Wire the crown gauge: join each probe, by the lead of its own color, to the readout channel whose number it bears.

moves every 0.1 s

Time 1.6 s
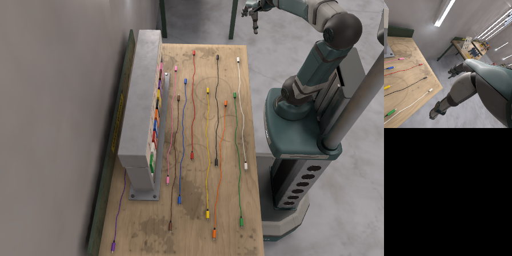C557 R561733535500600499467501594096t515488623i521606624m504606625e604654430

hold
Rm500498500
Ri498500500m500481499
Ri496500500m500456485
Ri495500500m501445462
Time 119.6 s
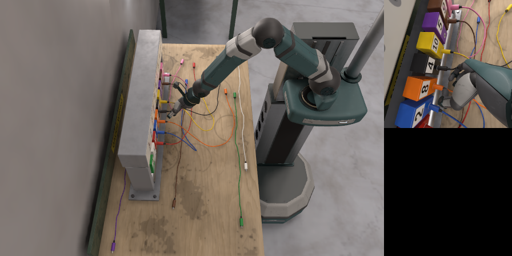C557 R472801459432553450505572569015t517527607i517570608m506543574e562681461

R520485494508489507500i500497500
R522489492508488507500
R523492492508489507500i500498500
R521495493507491506500
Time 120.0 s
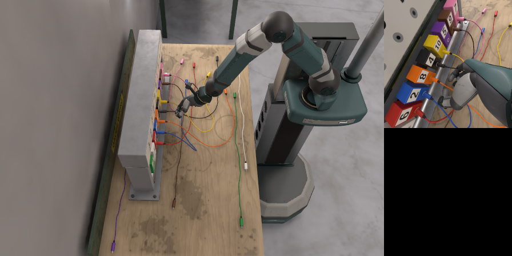C557 R483794456435552444484562577013t517527607i517567608m506543574e569675460

R517497495505493505500
R510499497503496503500
hold
R500500499
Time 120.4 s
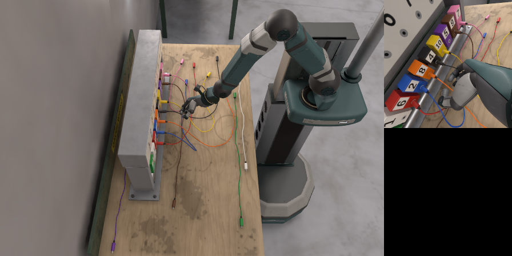C557 R487794454437552443476557579013t517528607i517567608m506543574e570674460

hold
hold
hold
B503500497
B511500489
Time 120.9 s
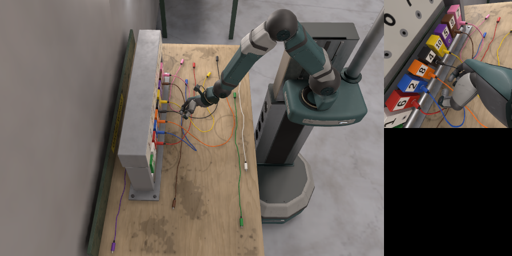C557 R487794455436552443476557579013t517528607i517567608m506543574e570674459

B524500477
R500500499 B537499465
B548498454
B556497446
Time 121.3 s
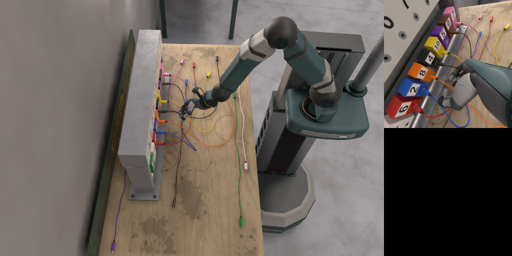C557 R485794454430552451485557581013t517528607i517567608m506543574e569674451

B561497442
B564496439
R500500501 B566496438
B564496440
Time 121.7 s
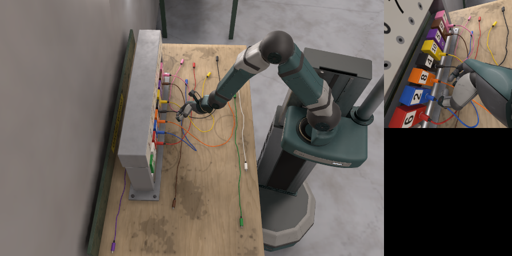C557 R481794452423552464500557582013t517528607i517567608m506543574e563674435

B559497445
B550497452
R500500501 B541498462
B530499473
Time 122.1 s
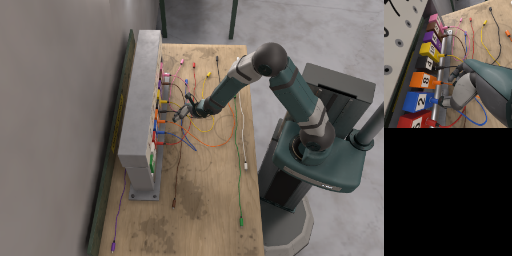C557 R478794452418552475511557582013t517528607i517567608m506543574e556674422

R500500500 B518499485
R500500500
hold
hold
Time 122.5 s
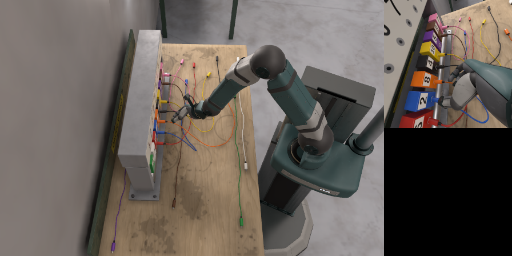C557 R478794451418552476513557581013t517528607i517567608m506543574e555674420

hold
hold
hold
R502500489501497500500t500497500i500502500 B500500500
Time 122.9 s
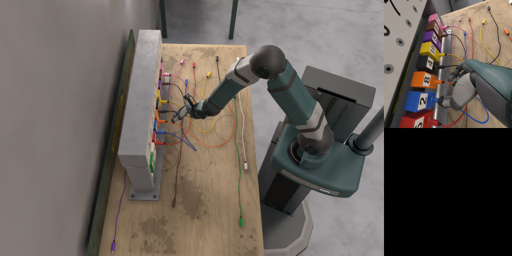C557 R478794451418552476512557581013t517527607i517567608m506543574e555674420

R504500476503493499500
R505500463505489499500
R506501454506485499500
R506502449506484499500
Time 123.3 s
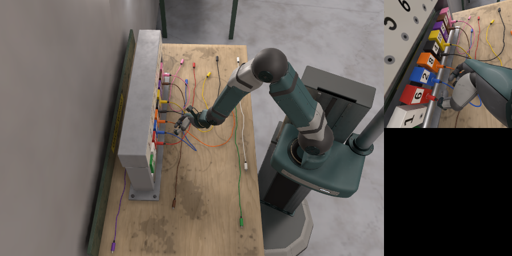C557 R480794437423555467501552586016t517525607i517569608m506543574e555672415

R505502448506483499500
R504502448506483500500
R503503448506483500500
R502504449506483500500
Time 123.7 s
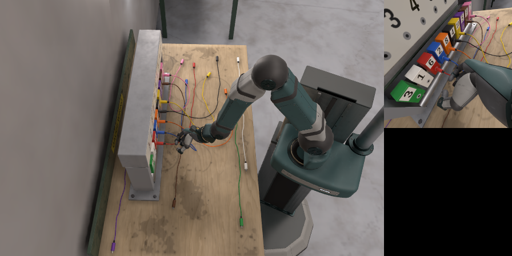C557 R483795413434559453477543587017t517525607i517569608m506543574e554671407

R500504449506483500500
R498505450506483501500
R497506450506483501500
R494507451506483501500
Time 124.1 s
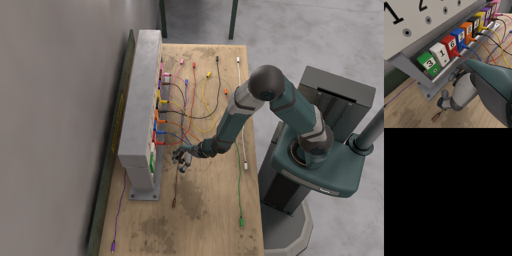C557 R483798393447563444455535582017t517525607i517569608m506543574e551672398

R491507451506483501500
R488509451506483501500
R485510451506483502500
R480512452506484502500
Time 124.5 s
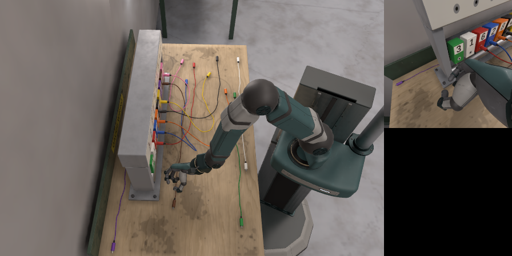C557 R478802375459567439437527572017t517525607i517569608m506543574e546676389

R475513453506484502500
R471514456506486503500
R468514460506487503500
R464515464506488503500
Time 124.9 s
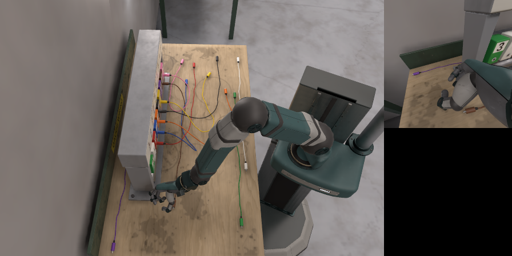C557 R467808357470572437422519559017t517525607i517569608m506543574e539685381

R461515467506489503500
R458515471506490503500
R457515474506491504500
R455516477506492504500
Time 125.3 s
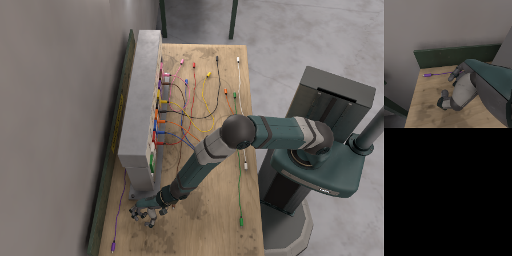C557 R448815342477577441412509547017t517525607i517569608m506543574e532697375

R455515479506493504500
R459513483505494503500
R465511488505495503500
R473508492503496503500
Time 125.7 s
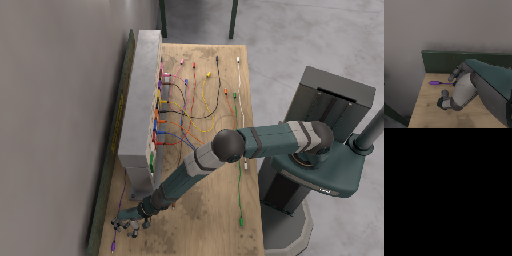C557 R432821335479581445408502538017t517525607i517569608m506543574e526712371

R481505495502498502500
R487503497501499501500
R491502499501499501500
hold
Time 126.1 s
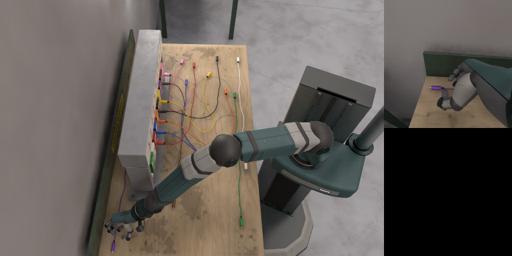C557 R427823333479582446407500537017t517525607i517569608m506543574e525718371

hold
hold
hold
R493508491500499500500
R487517483500498500500
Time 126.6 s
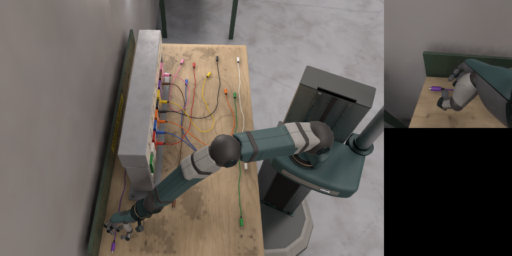C557 R427823333479581446407500537017t517525607i517569608m506543574e524720370

R488521484
R492518490
R496513495
R499512498500500501500t500505500i500495500
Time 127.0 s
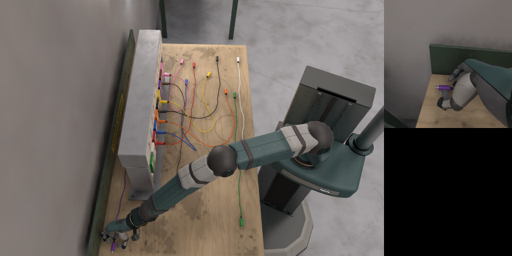C557 R422831327480581445406500535017t517525607i517569608m506543574e523731368

R500511500
R500509500i500495500
R500506500500500500500t500502500i501495500
R500503500i501495500
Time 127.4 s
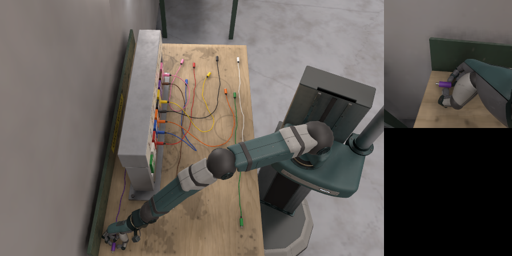C557 R422835327480581445406500534009t517530607i518563608m506543574e523735368

R500502500t500502500i500500499
R500502500t500503500i499502500
Rt500504500
R500502500t500504500i500501500
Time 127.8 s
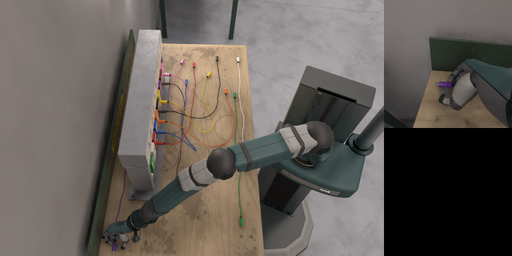C557 R422835327480581445406500534006t518532607i518563608m506543574e523735368

Rt500504500
Rt499500500
Rt499500499i500497499m500500499
Rt500502498i501495498m500500497
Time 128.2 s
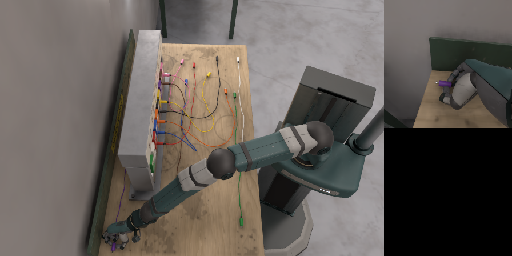C557 R422835327480581445406500534004t518534606i518563607m506543574e523736368

Rt500505497i501493497m500500497
R501500500t501509495i502491496m500500497
R501499500t500507496i501494497m500500497
Rt500504498i501497499m500500497
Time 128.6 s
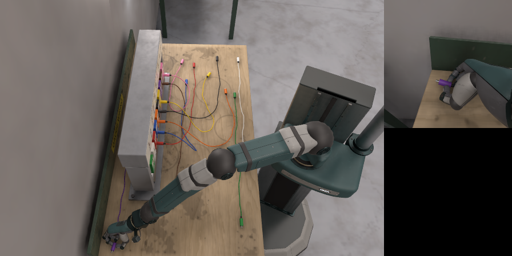C557 R422836327480581445406500534001t518535605i519560606m507543570e523735368

R501498499t500503499i500498500m500500497
Rm500500497
R501499499t500504499i500497500m500500497
Ri500496499m500500497
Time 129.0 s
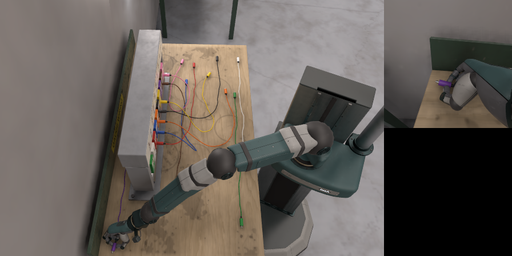C557 R423835327480581445406500534002t518535606i518560607m507543566e523735368

hold
hold
R501496500t500505498i501496498m500501499
R502491500
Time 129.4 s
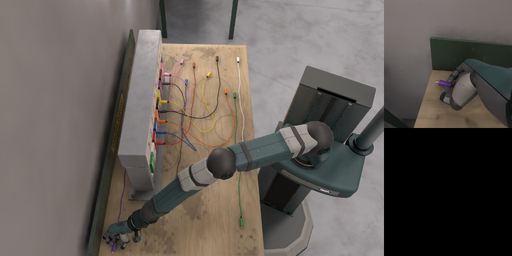C557 R423835327480581445406500534002t518535606i518560607m507544564e523734368

R503485499
R504481498
R505473496499500502500
R506465493497500504500
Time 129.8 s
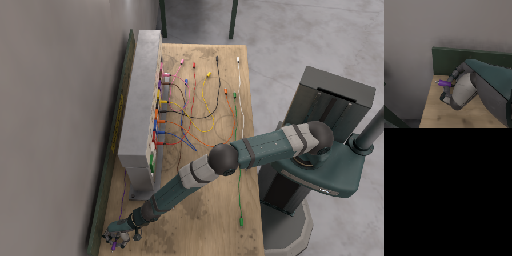C557 R424826326479581445406499534002t518535606i518560607m507544563e524725368

R506455490496500505500
R506450488495500506500
R505448486494500507500i501495498m500501499
R504448485494500507500
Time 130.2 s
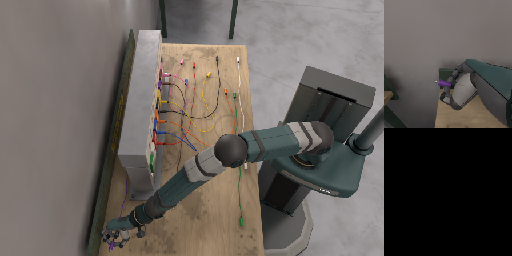C557 R426806321472574439406493535002t518535606i519560607m507545563e528710367

R503447486494500506500
R502447486494500506500t501505498i500496499
R502447486494499507500
R502448486494499507500
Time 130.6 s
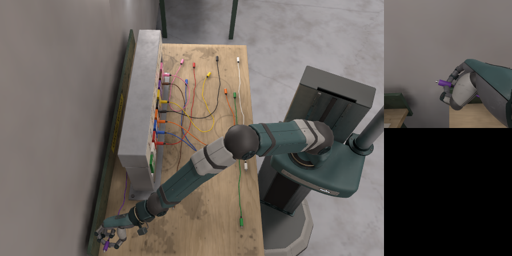C557 R427786316466567434407488535002t518535606i518560608m507545562e535697367

R502447487494500506500
R502447487493500506500
R502447487493500506500
R502447488493499506500
